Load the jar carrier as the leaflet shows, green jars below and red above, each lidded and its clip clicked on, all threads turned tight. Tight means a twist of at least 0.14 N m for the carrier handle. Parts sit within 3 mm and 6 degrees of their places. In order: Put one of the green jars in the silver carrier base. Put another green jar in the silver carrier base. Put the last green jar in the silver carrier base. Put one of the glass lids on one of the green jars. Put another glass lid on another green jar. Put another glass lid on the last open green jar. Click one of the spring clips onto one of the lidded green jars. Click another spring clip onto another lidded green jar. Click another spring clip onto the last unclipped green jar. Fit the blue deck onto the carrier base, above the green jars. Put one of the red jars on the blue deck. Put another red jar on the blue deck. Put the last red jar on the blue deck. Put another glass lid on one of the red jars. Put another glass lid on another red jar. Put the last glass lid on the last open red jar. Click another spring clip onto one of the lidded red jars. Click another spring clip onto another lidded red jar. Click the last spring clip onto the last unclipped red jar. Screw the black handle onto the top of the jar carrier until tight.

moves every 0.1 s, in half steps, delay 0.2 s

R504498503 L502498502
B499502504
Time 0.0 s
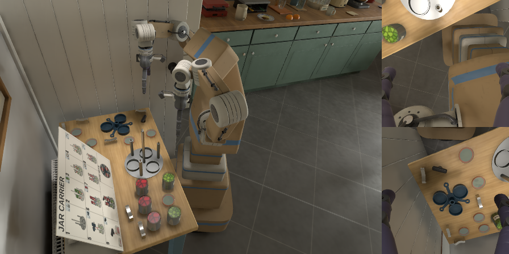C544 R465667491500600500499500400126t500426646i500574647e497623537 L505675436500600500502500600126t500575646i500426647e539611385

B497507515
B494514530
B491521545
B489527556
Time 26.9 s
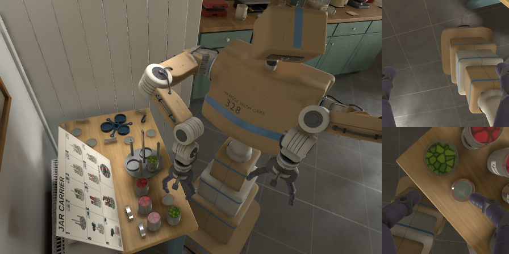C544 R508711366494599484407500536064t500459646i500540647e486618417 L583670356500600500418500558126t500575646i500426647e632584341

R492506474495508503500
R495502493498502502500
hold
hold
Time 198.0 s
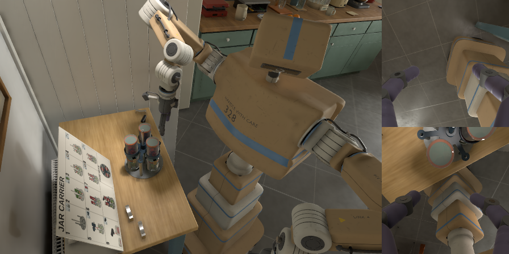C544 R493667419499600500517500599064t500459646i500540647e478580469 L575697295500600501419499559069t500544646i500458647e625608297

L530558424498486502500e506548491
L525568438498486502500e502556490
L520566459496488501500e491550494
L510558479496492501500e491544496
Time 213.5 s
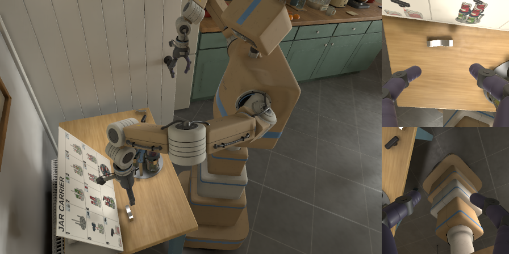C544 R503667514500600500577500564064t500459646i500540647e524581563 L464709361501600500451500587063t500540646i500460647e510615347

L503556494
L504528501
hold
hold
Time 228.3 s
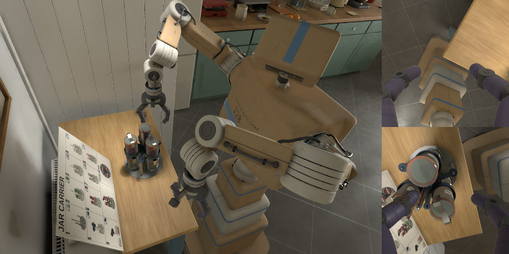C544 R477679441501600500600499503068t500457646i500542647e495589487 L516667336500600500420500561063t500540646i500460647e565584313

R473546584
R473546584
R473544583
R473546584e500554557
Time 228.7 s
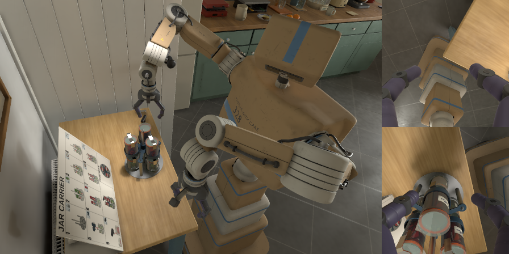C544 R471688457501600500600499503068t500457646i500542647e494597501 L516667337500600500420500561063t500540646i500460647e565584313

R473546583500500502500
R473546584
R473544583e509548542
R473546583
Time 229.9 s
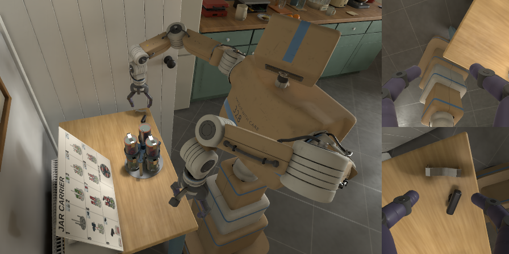C544 R452720509501600500600499503068t500457646i500542647e498624523 L516667337500600500420500561063t500540646i500460647e565584313

hold
hold
hold
hold
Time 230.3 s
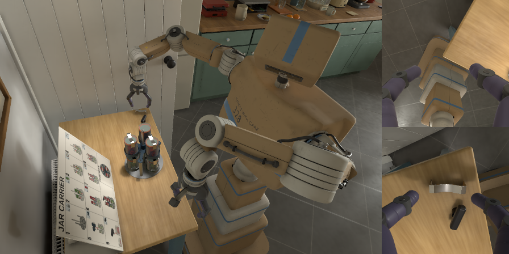C544 R451722512500600500600500503068t500457646i500542647e498626523 L516667337500600500420500561063t500540646i500460647e565584313

hold
R503496496
R505496493
hold
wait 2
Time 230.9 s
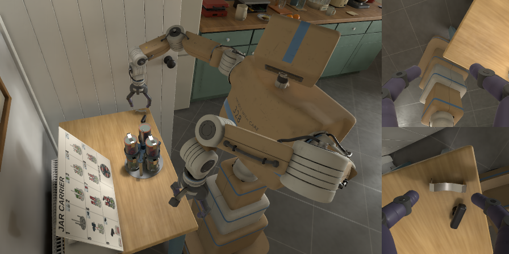C544 R452722511500600500600500503068t500457646i500542647e498626523 L516667337500600500420500561063t500540646i500460647e565584313

R506508501
R509522504
R508532503
R504536501
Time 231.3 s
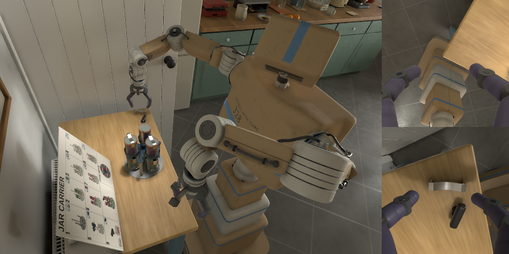C544 R452724511500600500600500503068t500457646i500542647e498627523 L516667337500600500420500561063t500540646i500460647e565584313

R502528498
R504518499
R504506499
hold
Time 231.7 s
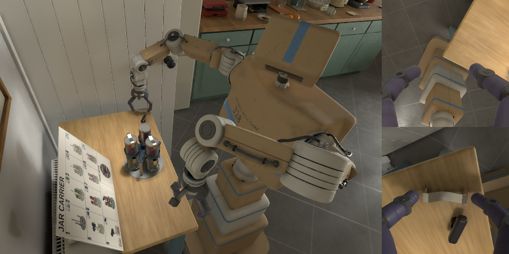C544 R452732512500600500600500503068t500457646i500542647e497630521 L516667337500600500420500561063t500540646i500460647e565584313

hold
hold
Rt500505500i500495500
hold
Rt500505500i500495500
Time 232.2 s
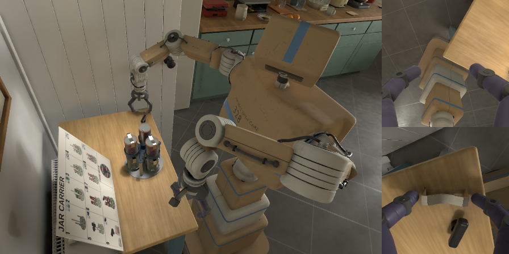C544 R452732512500600500600500503064t500459646i500540647e497631521 L516667337500600500420500561063t500540646i500460647e565584313

Rt500505500i500495500
Rt500505500i500495500
Rt500501500i500499500
Rt500512498i500482497
Rt500524493i500464488
R504492499500502500500t500533488i500452479
R505468495500510500500i500454480
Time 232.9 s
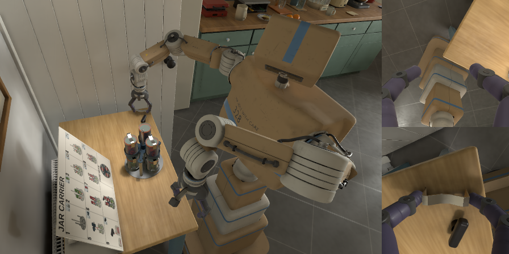C544 R452732512500600500600500503054t500465646i500535646e497631521 L516667337500600500420500561063t500540646i500460647e565584313

R504440489500518500500t500534488i500452479
R509420473500524500500
R514412456500530500500
R517412438500532500500
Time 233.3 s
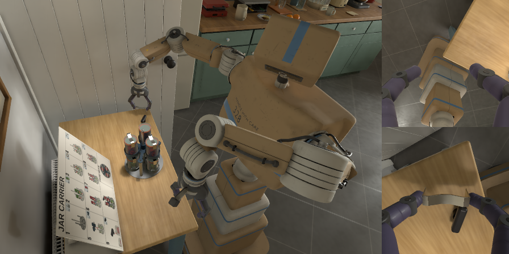C544 R453722509500600500600500491052t500466645i500535646e499626524 L516667337500600500420500561063t500540646i500460647e565584313

R519422428500532498500e489462482
R521428416500532498500e481454468
R522434411500534498500e479452460
R524440411500534498500e478450451
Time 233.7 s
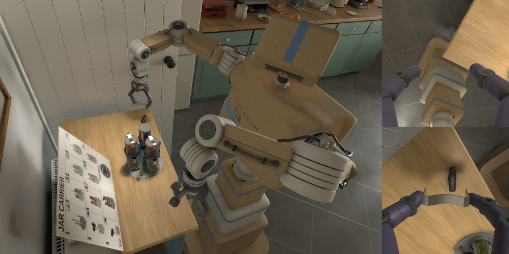C544 R456705494499600500595501468052t500466645i500535646e499618523 L516667337500600500420500561063t500540646i500460647e565584313

R524442411500532498500e479448445
R524440411498532498500e480452442
R525440409498532498500e483450436
R525442409498532498500e488448433
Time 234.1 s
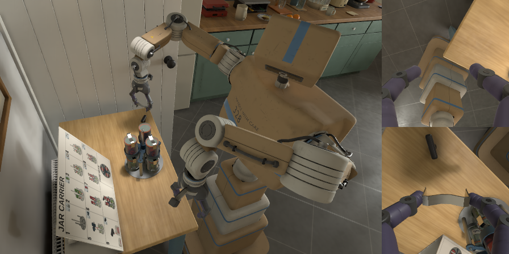C544 R461692475499600500584501445052t500466645i500535646e495607513 L516667337500600500420500561063t500540646i500460647e565584313

R524442411500534498500e493446428
R524442411500532498500e497452426
R524446411498532500500e501454425
R524460413498532500500e501468427
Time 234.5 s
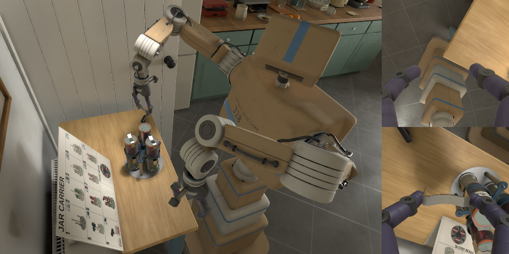C544 R465680455500600501568501426052t500466645i500535646e494595499 L516667337500600500420500561063t500540646i500460647e565584314

R521480418498530500500e494486430
R514512446500522498500
R509532471500518500500
R506526491498510500500
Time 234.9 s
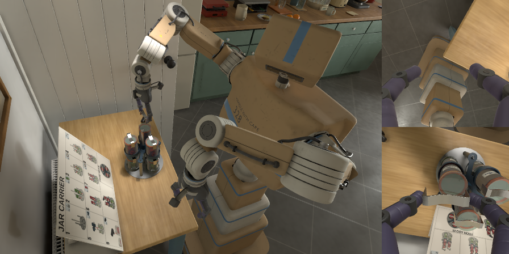C544 R469678438500600501549501413052t500466645i500535646e493591485 L516667336500600500420500561063t500540646i500460647e565583313

R504508499
hold
hold
R502496500
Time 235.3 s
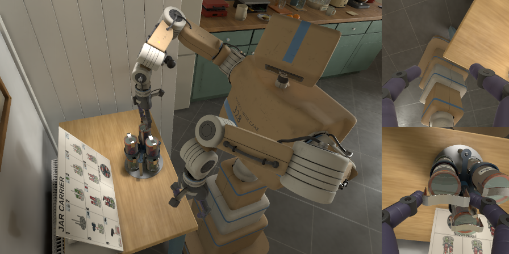C544 R469680438500600500547500412052t500466645i500535646e492594484 L516667336500600500420500561063t500540646i500460647e565584313

hold
R502496502
hold
R502498502
hold
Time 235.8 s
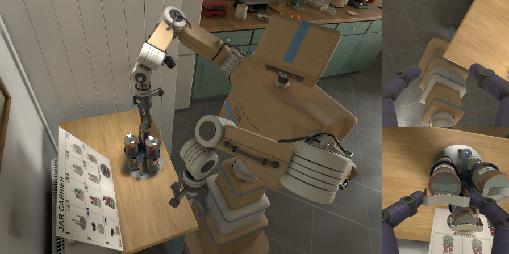C544 R469680438500600500547500412052t500466645i500535646e492594485 L516667336500600500420500561063t500540646i500460647e565584313

hold
hold
R504508503
R504516503
R504516503
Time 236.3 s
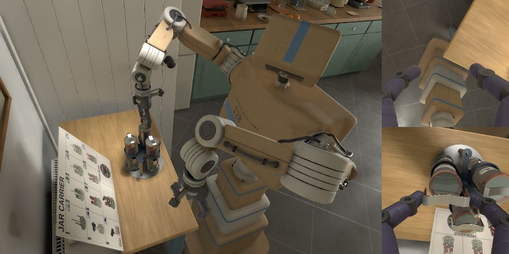C544 R469682438500600500547500412052t500466645i500535646e492594485 L516667336500600500420500561063t500540646i500460647e565584313

R504514501
R502516500
R502522500
R504524501
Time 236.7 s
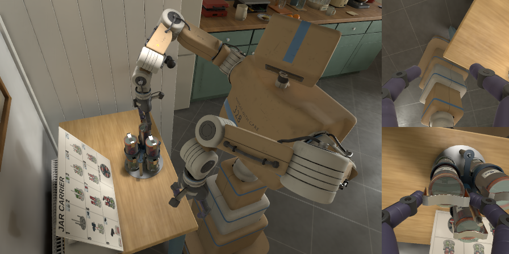C544 R469685438500600500547500412052t500466645i500535646e491596485 L516667336500600500420500561063t500540646i500460647e565584313

R504524501
R504522501
R504528501
R504528503
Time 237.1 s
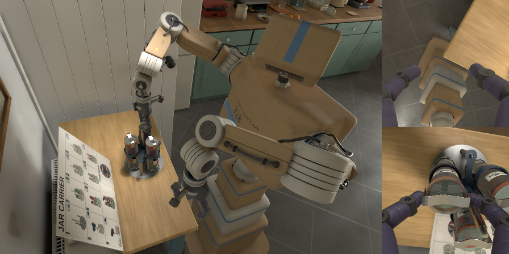C544 R469689438500600500547500412052t500466645i500535646e490599485 L516667336500600500420500561063t500540646i500460647e565583313

hold
R502518502
R504510503
R504496503
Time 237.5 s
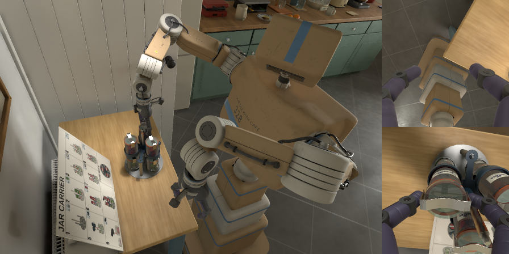C544 R469691438500600500547500412053t500465645i500534645e489600484 L516667336500600500420500561063t500540646i500460647e564584314

R502484502
R502484502
hold
R506492501
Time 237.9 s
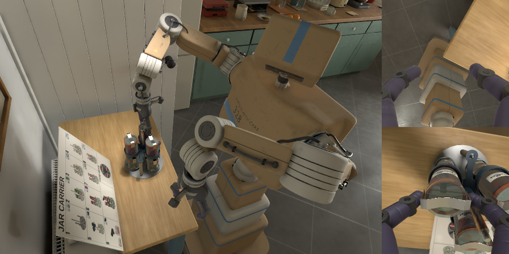C544 R469689438501600500547500412053t500465645i500535646e489599485 L515667336500600500420500561063t500540646i500460647e565584313

hold
hold
R502502500
R502508500
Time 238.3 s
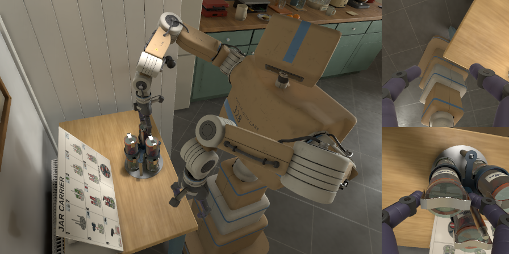C544 R469689438500600500547500412053t500465645i500535646e490599485 L516667336500600500420500561063t500540646i500460647e565584313

R502506500
hold
hold
hold
hold
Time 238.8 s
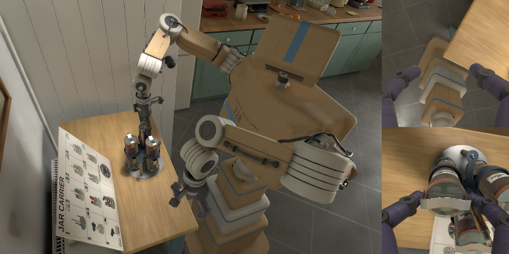C544 R469690438500600500547500412053t500465645i500535646e489600485 L516667336500600500420500561063t500540646i500460647e565584313

R504500499
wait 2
R504500501
hold
Rt500526492i500463487
Rt500509499i500486498
Rt500499500i500501500
Rt500497500i500503500
Rt500497500i500503500
hold
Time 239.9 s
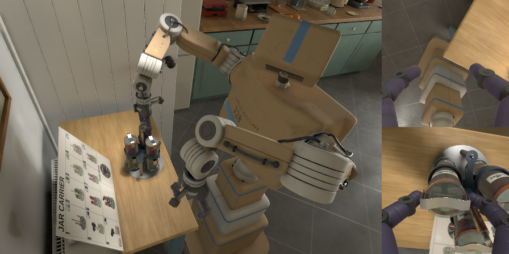C544 R469690438500600500547500412058t500462645i500537646e489600485 L516667336500600500420500561063t500540646i500460647e565584313

R504494501
R504470501i500501500
R502444500
R501434506500490500500e518460499
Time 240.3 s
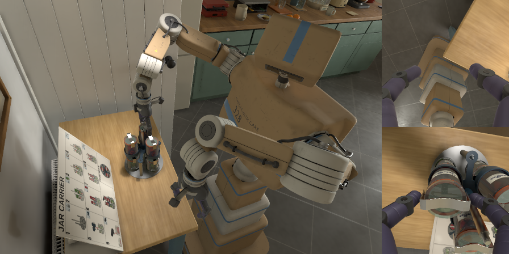C544 R469688438500600500547500412061t500461646i500538646e490599485 L516667336500600500420500561063t500540646i500460647e565584313

R499438514500480500500i500501501
R499456526500472500500
R496476536502466500500
R495494540502464500500
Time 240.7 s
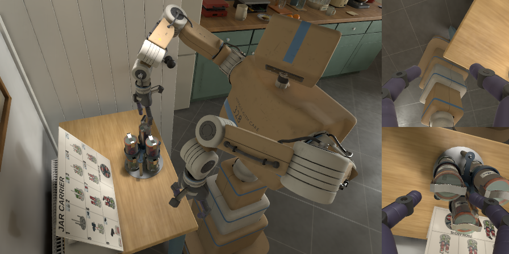C544 R469676441500600500558500418062t500461646i500539647e494591488 L516667336500600500420500561063t500540646i500460647e565584313

R495504540500464500500
R495510540500464500500
R495514538500464500500
R497518538500464500500
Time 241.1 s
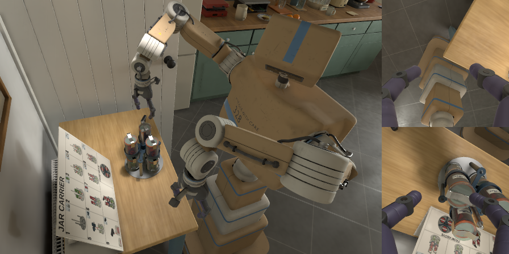C544 R467677450500600500578500437062t500461646i500540647e495591495 L516667336500600500420500561063t500540646i500460647e565584313

R498518536500464500500
R496518536502464502500
R496518534502464502500
R498520534500464500500
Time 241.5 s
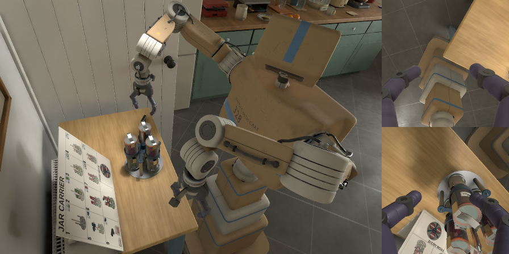C544 R465682458500600500592500461062t500461646i500539647e495594500 L516667337500600500420500561063t500540646i500460647e565584313

R498520536500462500500
R496520536500462500500
R496518536500464502500e498522520
R496518536500464502500e500526524
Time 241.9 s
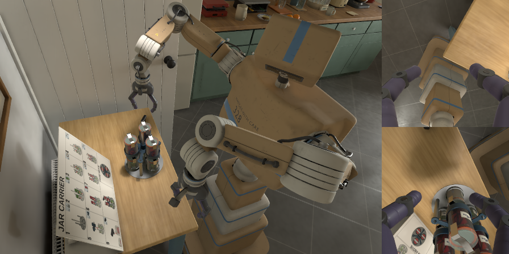C544 R464687467500600500600500491062t500461646i500539647e496596506 L516667337500600500420500561063t500540646i500460647e565584313

R498520536500464500500e498528522
R498520534502464500500e499522518
R496518534500464502500e501522518
R496518534500464502500e502524521
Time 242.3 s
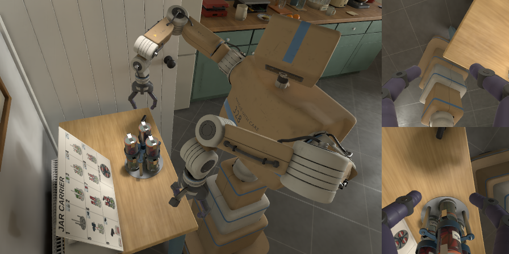C544 R463691474500600500599500515062t500461646i500539647e496602512 L516667337500600500420500561063t500540646i500460647e565584313

R496520536500464500500e501522516
R498520534502464500500
R498522534502462500500
R496522532500464502500e501526514
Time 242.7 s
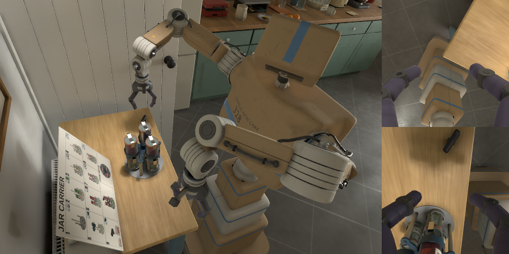C544 R461697481500600500591500541062t500461646i500539647e497606516 L516667337500600500420500561063t500540646i500460647e565584313

R497524530500464502500e501526514
R499526528500464500500e500528512
R499528528500464500500e500526510
R497530526500464502500e500530510
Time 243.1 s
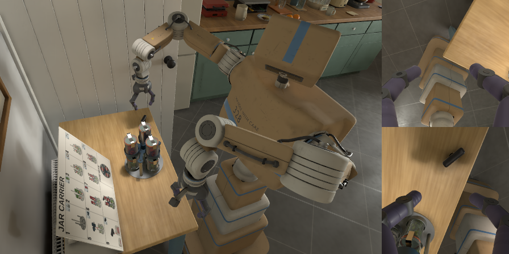C544 R460702488500600500576500565062t500461646i500539647e498611520 L516667337500600500420500561063t500540646i500460647e565584313

R498530524500464502500e499526506
R498532520500464502500e498520502
R501534516500464502500e498524502
R501534514500464500500e494528497
